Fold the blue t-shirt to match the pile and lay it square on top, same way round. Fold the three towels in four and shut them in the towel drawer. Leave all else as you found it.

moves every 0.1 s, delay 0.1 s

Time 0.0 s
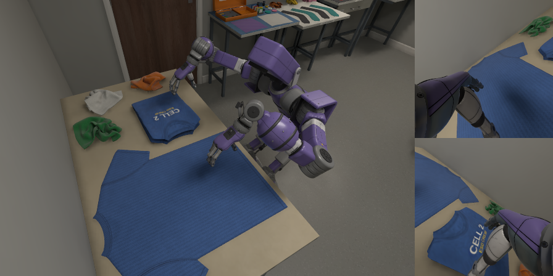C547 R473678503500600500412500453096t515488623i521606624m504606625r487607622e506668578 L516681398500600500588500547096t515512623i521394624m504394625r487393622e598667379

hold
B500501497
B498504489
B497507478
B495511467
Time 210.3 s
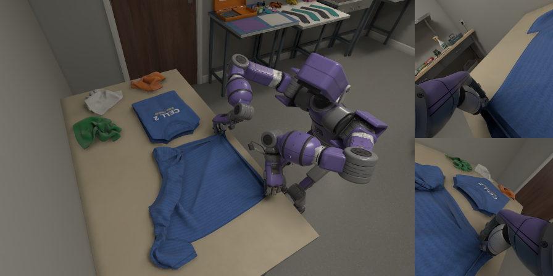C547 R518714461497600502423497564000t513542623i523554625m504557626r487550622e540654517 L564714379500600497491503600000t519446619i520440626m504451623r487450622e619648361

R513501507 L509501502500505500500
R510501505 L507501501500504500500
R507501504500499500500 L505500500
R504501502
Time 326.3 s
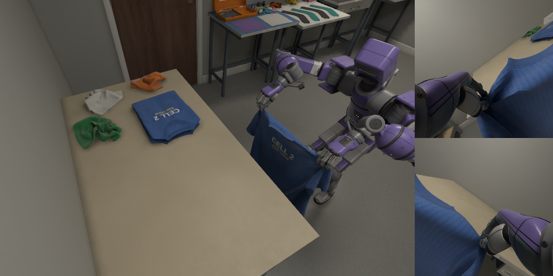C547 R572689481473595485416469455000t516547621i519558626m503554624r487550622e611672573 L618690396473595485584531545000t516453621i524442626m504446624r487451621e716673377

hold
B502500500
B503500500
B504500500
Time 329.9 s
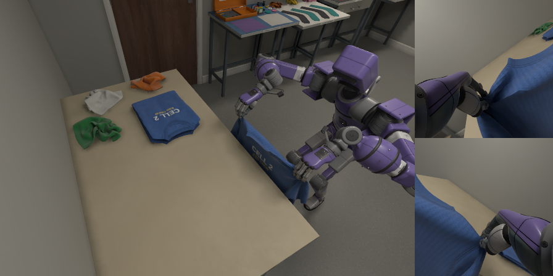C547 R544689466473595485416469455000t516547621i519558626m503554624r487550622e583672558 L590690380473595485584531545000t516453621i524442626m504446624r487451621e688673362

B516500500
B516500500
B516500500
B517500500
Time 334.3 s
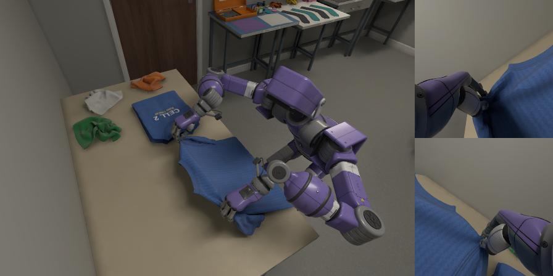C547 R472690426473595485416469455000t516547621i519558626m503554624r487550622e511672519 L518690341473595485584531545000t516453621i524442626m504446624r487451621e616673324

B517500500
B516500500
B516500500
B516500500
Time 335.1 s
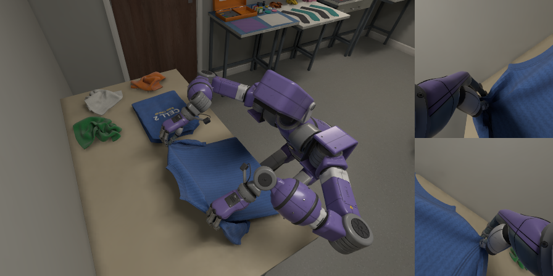C547 R461689420473595485416469455000t516547621i519558626m503554624r487550622e499672512 L507690335473595485584531545000t516453621i524442626m504446624r487451621e604673317

B515500500
B514500500
B514500500
B514500500
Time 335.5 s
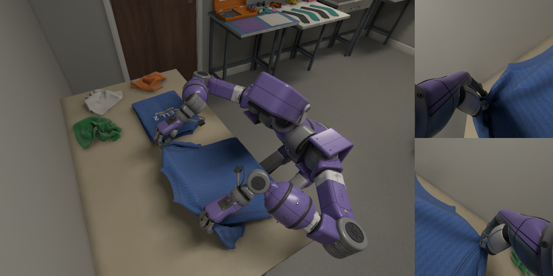C547 R455689417473595485416469455000t516547621i519558626m503554624r487550622e494672509 L501690332473595485584531545000t516453621i524442626m504446624r487451621e599673314

B514500500
B513500500
B512500500
B512500500
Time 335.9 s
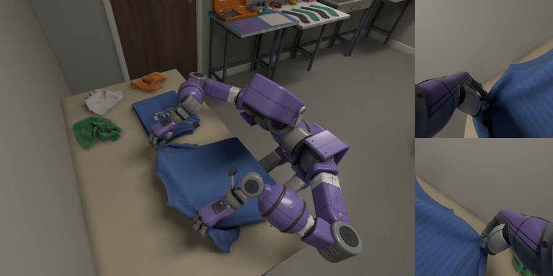C547 R450690415473595485416469455000t516547621i519559626m503554624r487550622e489672507 L496690329473595485584531545000t516453621i524442626m504446624r487451621e594673312

B512500500
B512500500
B512500500
B511500500
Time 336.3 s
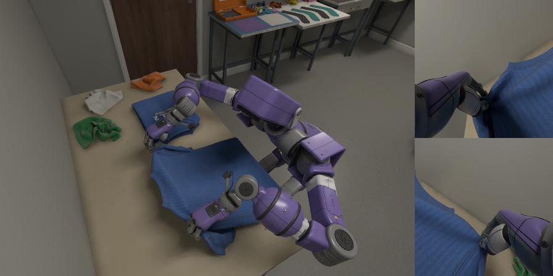C547 R446689412473595485416469455000t516547621i519558626m503554624r487550622e485672504 L492690327473595485584531545000t516453621i524442626m504446624r487451621e590673309

B510500500
B510500500
B510500500
B510500500
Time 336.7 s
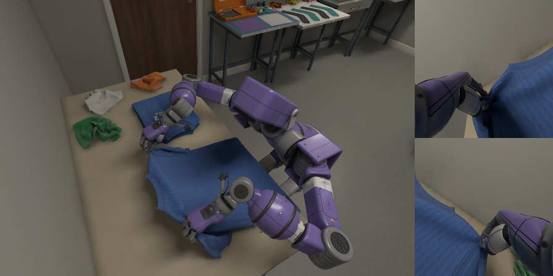C547 R442689410473595485416469455000t516547621i519559626m503554624r487550622e481672502 L488689325473595485584531545000t516453621i524442626m504446624r487451621e586673307

B509500500
B509500500
B508500500
B508501500
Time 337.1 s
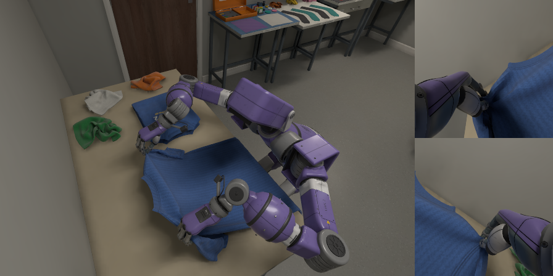C547 R439689409473595485416469455000t516547621i519559626m503554624r487550622e478672500 L485690323473595485584531545000t516453621i524442626m504446624r487451621e583673305

B507501500
B507500500
B506500500
B506500500
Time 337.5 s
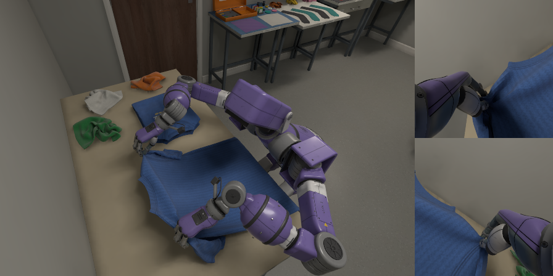C547 R436689407473595485416469455000t516547621i519559626m503554624r487550622e475672499 L483690322473595485584531545000t516453621i524442626m504446624r487451621e580673304

B506500500
B506500501
B505500500
B504500500
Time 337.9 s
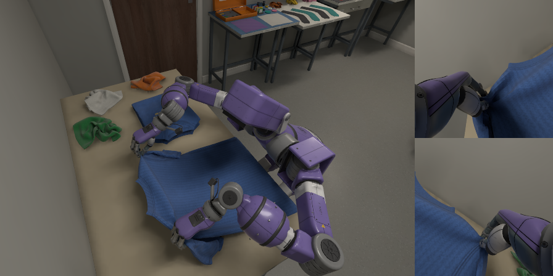C547 R434690406473595485416469455000t516547621i519559626m503554624r487550622e473672498 L480690320473595485584531545000t516453621i524442626m504446624r487451621e578673303

B503500500
B503500500
B503500500
B503500500
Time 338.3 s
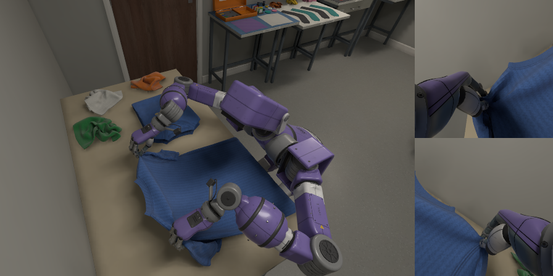C547 R433689405473595485416469455000t516547621i519559626m503554624r487550622e471672497 L479690320473595485584531545000t516453621i524442626m504446624r487451621e577673302

hold
B501500500
hold
hold
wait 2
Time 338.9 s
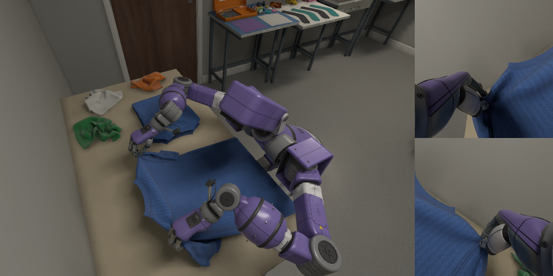C547 R433689405473595485416469455000t516547621i519559626m503554624r487550622e471672496 L479690319473595485584531545000t516453621i524442626m504446624r487451621e576673301

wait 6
R498501499 L498501499
R496502498 L496502498
R493504496 L493504496
R491505495501500499500 L491505495500500499500
R488506494 L488506494
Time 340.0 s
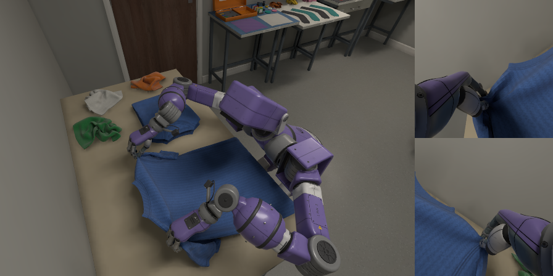C547 R431690404473595485416469455000t516547621i519558626m503554624r487550622e470672496 L478690319473595485584531545000t516453621i524442626m504446624r487451621e575674302

R486507493 L486507493501500499500
R485507493500500499500 L485507492501500499500
R486508493 L486507492
R486508493501500499500 L486507492500500499500
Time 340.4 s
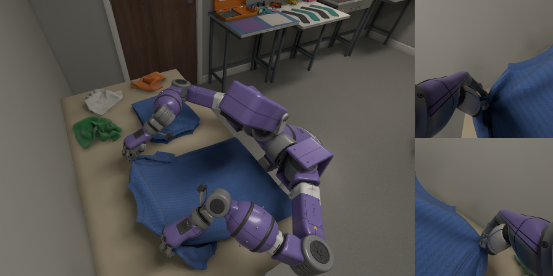C547 R426693401474596486416471455000t516547621i519559626m503554624r487550622e469673492 L472693316474596487584529546000t516453621i524442626m504446624r487451621e571675302

R486508493 L486507493
R485507493501500499500 L485508493501500499500
R485507493 L485508492
R485507492 L485507492500500499500
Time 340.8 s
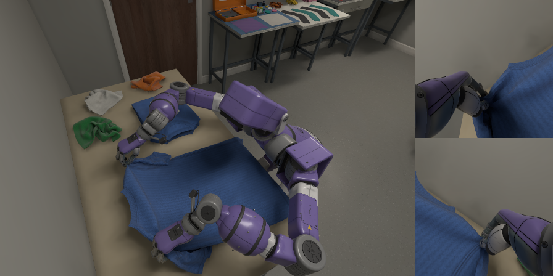C547 R420696398476596487415473454000t516547621i519559626m503554624r487550622e467674488 L466696313476596487585527546000t516453621i524442626m504446624r487451621e567676303

R486508493500500499500 L486507492500500499500e490499503
R486507493501500499500 L486507493
R486507493 L486507493501500499500
R487506493 L487506494
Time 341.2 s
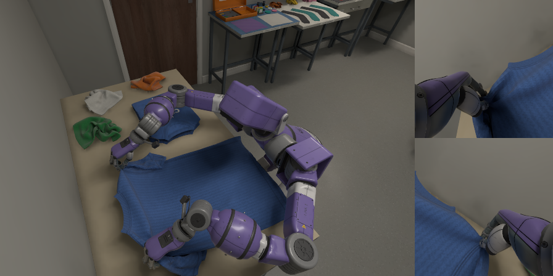C547 R414699395478597488415475454000t516547621i519559626m503554624r487550622e466675484 L460699310477597488585526546000t516453621i524442626m504446624r487451621e562676305

R489506495500500499500 L489505494
R492504496 L493504495
R495503497 L495503497
L497501499500500500500
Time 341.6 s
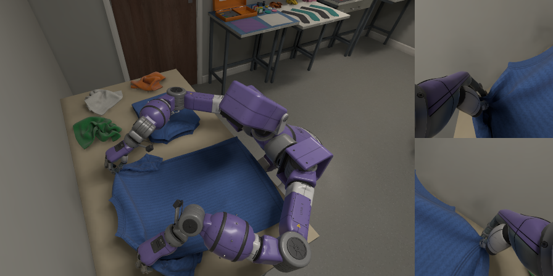C547 R409702393479597488415476454000t516547621i519559626m503554624r487550622e465676480 L455702308478597489585524546000t516453621i524442626m504446624r487451621e559677306

R499501500
L500500500
hold
hold
hold
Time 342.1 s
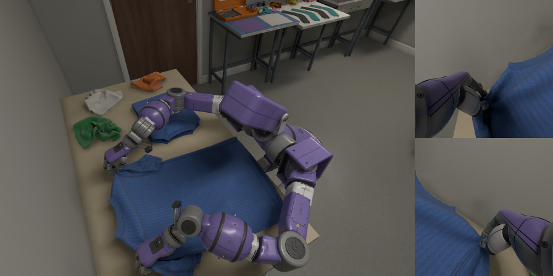C547 R409702393479597488415476454000t516547621i519559626m503554624r487550622e465676480 L455702307478597489585524546000t516453621i524442626m504446624r487451621e558678306

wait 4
R498501500 L500501500
R497502499 L500503499
R495504497 L500506499
R494506496 L500507499
R492508496 L500509500
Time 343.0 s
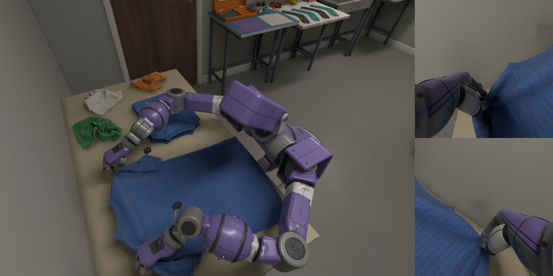C547 R407703392479597488415476454000t516547621i519559626m503554624r487550622e465677479 L455704307478597489585524546000t516453621i524442626m504446624r487451621e558678306

R491510496 L500510500
R490510495 L500511500
R490510495 L499511500
R491511495 L499511499
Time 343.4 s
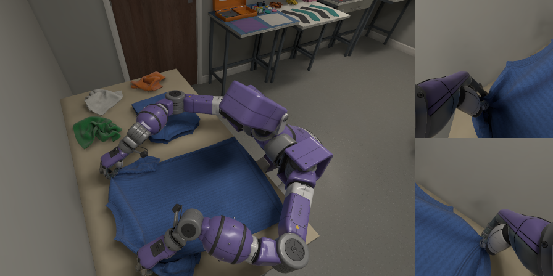C547 R404707390479597488415476454000t516547621i519559626m503554624r487550622e464678476 L455708307478597489585524546000t516453621i524442626m504446624r487451621e558680306

R491511496 L499511499500500499500
R491511495501500499500 L499511499501500498500
R491511495502500498500 L498511500501500498500
R491511495502500498500 L498511499501500498500
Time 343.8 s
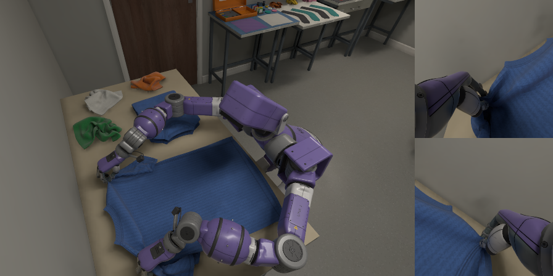C547 R400712388480597489414477453000t516547621i519559626m503554624r487550622e464680473 L454712307480597489586523546000t516453621i524442626m504446624r487451621e558682306

R492511495501500498500 L497510499501500497500e496499502
R494510496501501498500 L497509499501500497500
R495509496501501498500 L497507500501500498500
R496507497501500498500 L499507500501500499500
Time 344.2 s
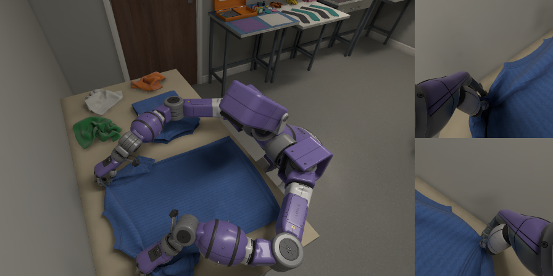C547 R397716386483598491414481453000t516547621i519559626m503554624r487550622e463681468 L453716307483598491586519546000t516453621i524442626m504446624r487451621e556682307

R497505498 L499504499501500499500
hold
R499501500
hold
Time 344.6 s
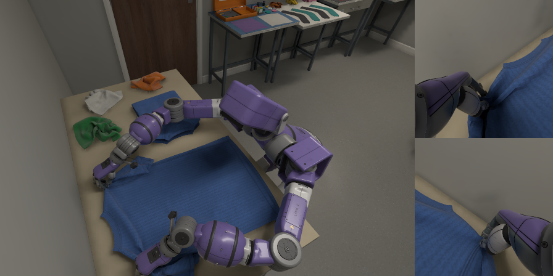C547 R396718385485598492413483453000t516547621i519559626m503554624r487550622e463681466 L453718306485598492587517547000t516453621i524442626m504446624r487451621e555683308

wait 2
Lt504472484i495525489
Lt502480490i496520492m500507497r500498500
Rt504527484 Lt500497499i497509497m500501500r500494501
Rt503520490i501480492m501493497r500502500 Lt499509503i497501499m500497501r500492500
Rt500503499i501490497m501499499r500505500 L500500501t498511503m501496501
Rt498491503i500497499m501503501r500507500 Lt499510502i498501499m500496500
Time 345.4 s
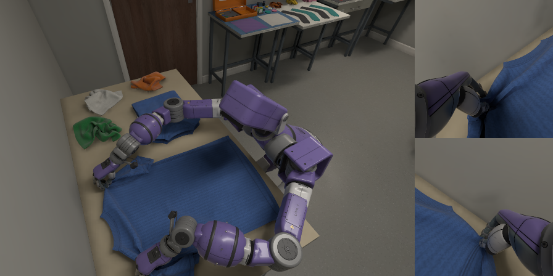C547 R396718385485598492413482453000t518547621i522558626m504554624r487551622e463681465 L453718306485598492587517547000t516459624i522443626m504445625r487444621e555683308

Rt497489503i498498499 Lm500498500
Rt497489503m500502501 Lt500501500
Rt499492501i500502500m500503500r500503500 Lt500501500i500497500m500498500r500497500
Rt500497500i500503500r500503500 Lt500501500
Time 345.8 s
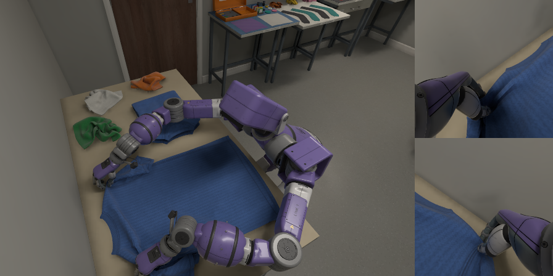C547 R396718385485598492413482453006t515535625i521557625m504557625r487557622e463681466 L453718307485598492587517547008t515465625i521443625m504442625r487442621e555683308

Lm500498500
Li500499500
Rt500498500i500503500m500503500r500502500 Lt500502500i500498500m500498500r500498500
Rr500503500 Lt500504500i500496500m500497500r500496500
Lt500503500i500497500
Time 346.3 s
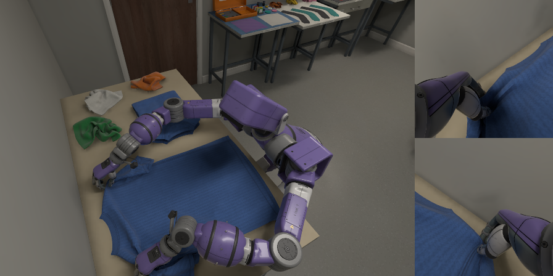C547 R396718385485598492413482453012t515533625i521560625m504560625r487561622e463681465 L453718307485598492587517547012t515467625i521440625m504439625r487439621e555683308

hold
Rt500498500i500502500m500502500r500502500 Lt500502500i500498500m500498500r500498500
Rt500497500i500503500m500503500r500502500 Lt500503500i500497500m500497500r500497500
R500499500 Lm500497500
hold
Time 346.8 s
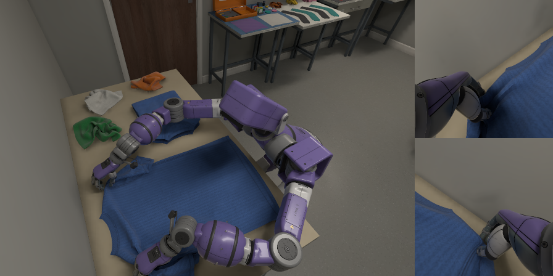C547 R396718385485598492413482453018t515530625i521564625m504564625r487564622e463681465 L453718307485598492587517547021t515471625i521435625m504435625r487434621e555683308

Rt500498500i500502500m500502500r500502500 Lt500502500i500498500m500498500r500499500
Rt500497500i500503500m500503500r500503500 Lt500504500i500497500m500497500r500497500
Ri500502500 Li500497500m500497500
hold
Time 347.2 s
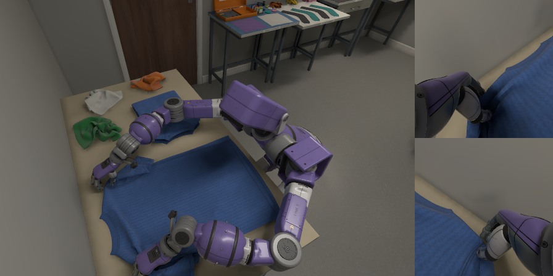C547 R396718385485598492413482453024t514528625i521566625m504566625r487566622e463681465 L453718307485598492587517547026t514474625i521432625m504432625r487432621e555683308

Rt501498500i500502500m500502500r500502500 L500499500i500498500m500498500r501498500
Rt501497500i500503500m500502500r500503500 Lt501503500i500497500m500497500r501497500
R500499500
Rm500501500 Lr500498500
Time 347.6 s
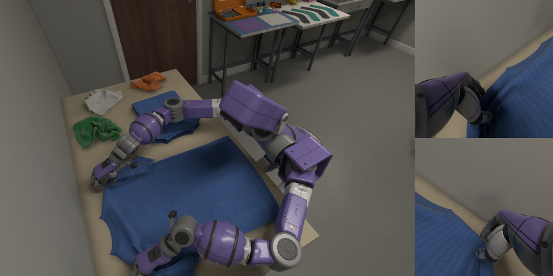C547 R396718385485598492413482453029t515525625i521569625m504569625r487569622e463681465 L453717307485598492587517547032t515476625i521429625m504429625r488429621e555683308

Lt500501500
hold
R500499500t500498500i500502500m500503500r500502500 L500498500t500502500i500498500m500498500r500498500
R501492501t500497500i500503500r500503500 L501491501t500503500i500497500m500497500
R503483502t500498500i500502500 L502483501i500498500m500498500
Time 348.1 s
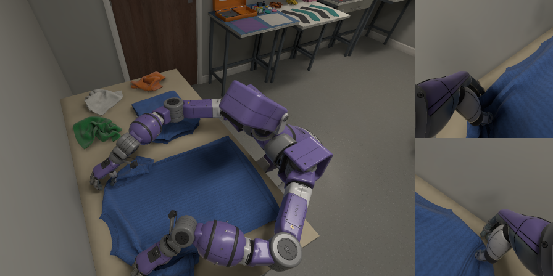C547 R396717385485598492413482453032t515523625i521571625m504571625r487571622e463681465 L453717307485599492587517547036t515479625i521427625m504427625r488426621e555683308

R505475504t500495500i500504500m500504500r500504500 L505476501t500504500i500496500m500496500r500496500
R506472505501500500500t500498500i500502500m500502500r500502500 L507473501i500497500m500497500
R509473508502500498500t500497500i500503500m500503500r500503500 L508472502501500498500
R512475510502500496500t500498500 L510475502502500496500
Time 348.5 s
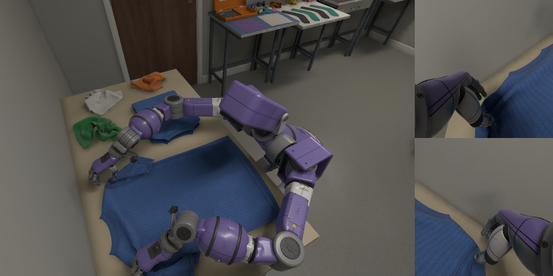C547 R397710387484598492413482453040t515519625i521574625m504574625r487575622e463677467 L454710307485598492587517547044t515482625i521424625m504423625r488423621e556679307

R515477515502500495500i500502500m500502500 L512477502502500496500e502484499
R517479517502500496500r500501500 L514481502502500496500
R520483519502500496500t500499500 L516483502502500496500
R520486519502500496500 L516486501502500496500
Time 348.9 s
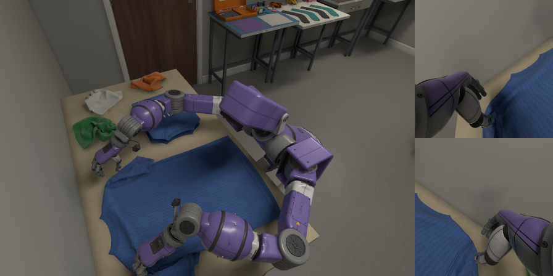C547 R403700391489599494413488453044t515517625i521577625m504577625r487577622e464673472 L458700308489599494587513547046t515484625i521422625m504422625r488422621e557674307

R520489520502500496500 L516488501502499497500
R520489520502500497500 L515490502502500497500
R519492518502500497500 L514492501502500497500
R516494514t500499500i500501500m500501500r500501500e504495515 L512494501
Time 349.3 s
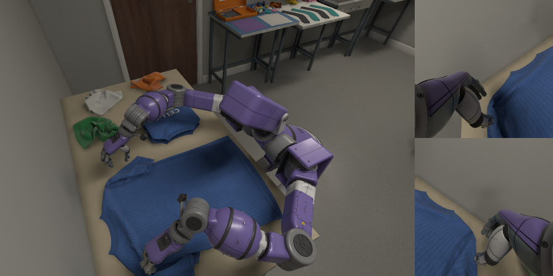C547 R412694401494600497412493453045t515517625i521577625m504577625r487577622e465670480 L466694309494600497588507548046t515484625i521422625m504422625r488422621e560671305

R512496511501500498500e504495513 L509496501501500498500
R509497508 L507498500
R505499504
L501500500
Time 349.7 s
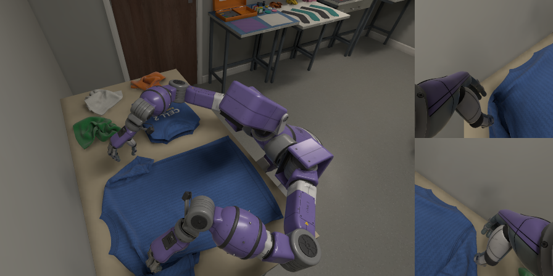C547 R418692405496600498412496453047t515516625i521578625m504578625r487578622e467669485 L470692309497600498588504548046t515484625i521422625m504422625r488422621e563670305

hold
hold
hold
hold
B499501496
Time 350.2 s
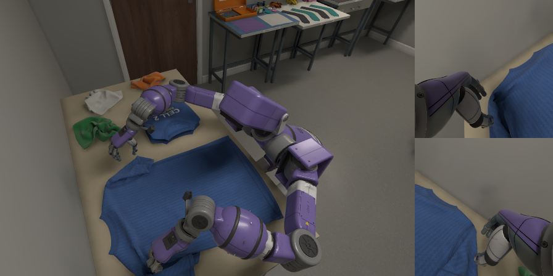C547 R418692406496600499412496453047t515516625i521578625m504578625r487578622e467669485 L471692309497600498588503548046t515484625i521422625m504422625r488422621e563670305

B497503488
B494506479
B491509470
B489512462
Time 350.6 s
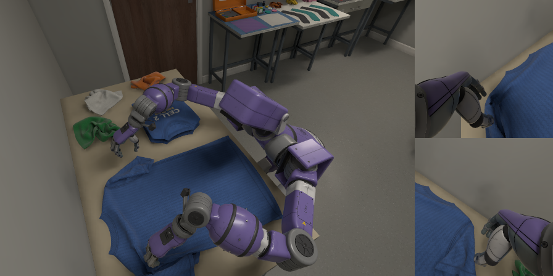C547 R419692411496600499411496455047t515516625i521578625m504578625r487578622e470669489 L468692312497600499589503545046t515484625i521422625m504422625r488422621e560670305

B487514454
R500500500 B486516447
B484518440
B482520433
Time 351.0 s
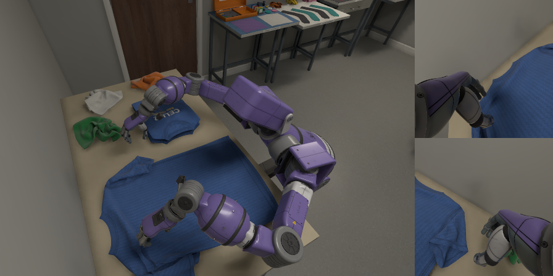C547 R426692433496600499405496469047t515516625i521578625m504578625r487578622e485669500 L460692328497600499595503531046t515484625i521422625m504422625r488422621e551670307

B481522428
B479524422
B478525418
B478526415
